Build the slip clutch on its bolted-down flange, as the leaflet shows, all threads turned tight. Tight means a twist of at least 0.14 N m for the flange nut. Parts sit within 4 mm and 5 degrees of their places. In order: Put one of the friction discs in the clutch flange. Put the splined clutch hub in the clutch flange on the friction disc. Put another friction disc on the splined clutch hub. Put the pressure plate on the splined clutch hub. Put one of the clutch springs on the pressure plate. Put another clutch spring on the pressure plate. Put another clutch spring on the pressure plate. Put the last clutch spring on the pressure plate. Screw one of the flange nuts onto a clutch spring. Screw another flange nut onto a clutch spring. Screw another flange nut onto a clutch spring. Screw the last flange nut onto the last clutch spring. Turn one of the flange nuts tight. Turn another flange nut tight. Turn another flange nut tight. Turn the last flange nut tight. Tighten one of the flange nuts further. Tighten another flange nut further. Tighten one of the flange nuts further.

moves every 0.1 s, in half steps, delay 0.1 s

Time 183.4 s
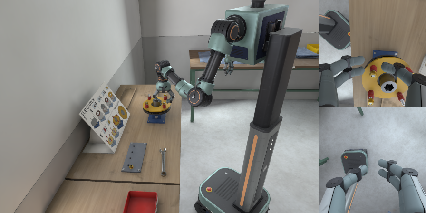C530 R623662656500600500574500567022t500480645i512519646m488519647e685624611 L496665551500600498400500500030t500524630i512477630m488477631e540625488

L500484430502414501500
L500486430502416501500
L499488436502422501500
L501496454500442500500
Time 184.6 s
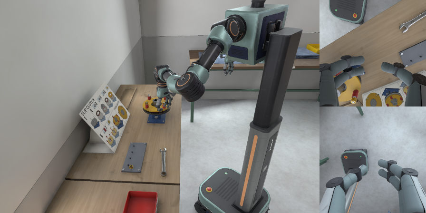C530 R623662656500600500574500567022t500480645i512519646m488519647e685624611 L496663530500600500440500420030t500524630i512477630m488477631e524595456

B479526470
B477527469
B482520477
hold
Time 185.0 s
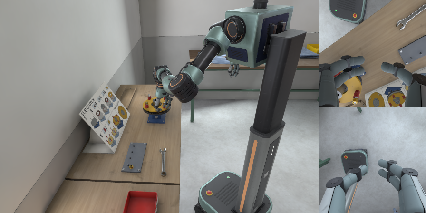C530 R631662642500600500579500561022t500480645i512519646m488519647e689623595 L494663527500600500434500425030t500524630i512477630m488477631e517594452

hold
hold
hold
hold
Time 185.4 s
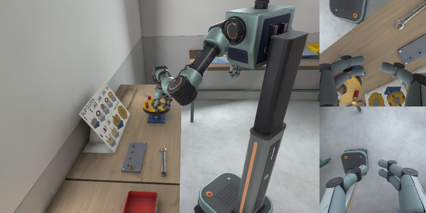C530 R631663643500600500580501561022t500480645i512519646m488519647e690623591 L494663528500600500433500425030t500524630i512477630m488477631e516596451

hold
hold
hold
hold
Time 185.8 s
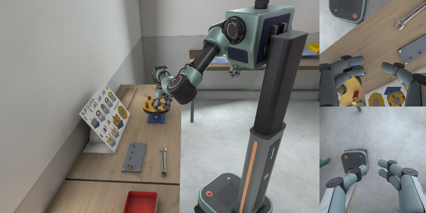C530 R631662641500600500580500561022t500480645i512519646m488519647e690623591 L493663526500600500433500426030t500524630i512477630m488477631e515594451

hold
L489502495
L472510479
L450520461
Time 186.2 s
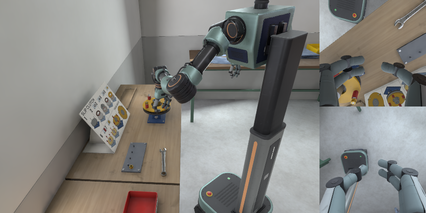C530 R631662642500600500580500561022t500480645i512519646m488519647e689624591 L491664526500600500433500426030t500524630i512477630m488477631e515594451

L434528448
R502498496 L419534438
L413538428
L417540421
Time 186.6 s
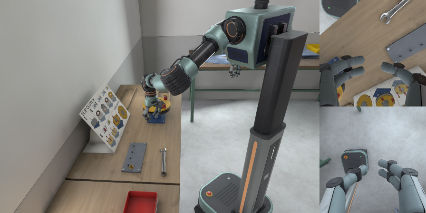C530 R631662641500600500580500561022t500480645i512519646m488519647e689624591 L477671515500600500433500426030t500524630i512477630m488477631e509583449

L425540414
L435540408
L443540401
L453540395
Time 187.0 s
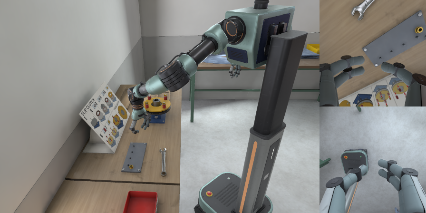C530 R631662642500600500580500561022t500480645i512519646m488519647e690624591 L460680496500600500433500425030t500524630i512477630m488477631e508579448

L463540393
L470540388
L477538387
L485540398
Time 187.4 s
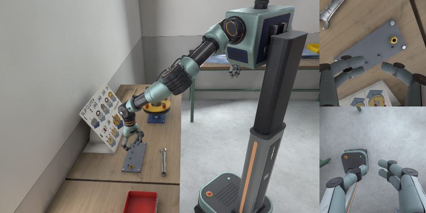C530 R631662641500600500580500561022t500480645i512519646m488519647e690624591 L452689473500600500433500425030t500524630i512477630m488477631e510582447

L491540417
L497538453
L502534483
L503522499
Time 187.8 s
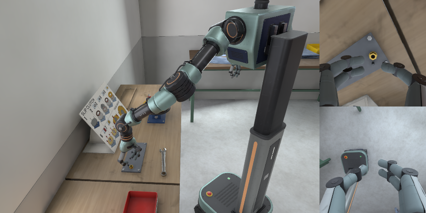C530 R631662641500600500580500561022t500480645i512519646m488519647e689624591 L450698459500600500433501425030t500524630i512477630m488477631e513590449

hold
hold
hold
hold
